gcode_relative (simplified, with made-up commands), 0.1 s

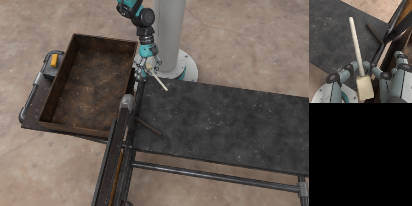R 461 74 639, 47 36 -81, 69 -72 7, 6, tips 0 -12 122, 19 70 119, 0 9 123, -19 70 119. Camera 1152 304 1593, -49 -15 -86, -34 94 3

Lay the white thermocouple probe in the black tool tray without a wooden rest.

G91 G1 X2.4 Y-23.2 Z0.1 A-0.1 B0.3 C-1.7 S0.0
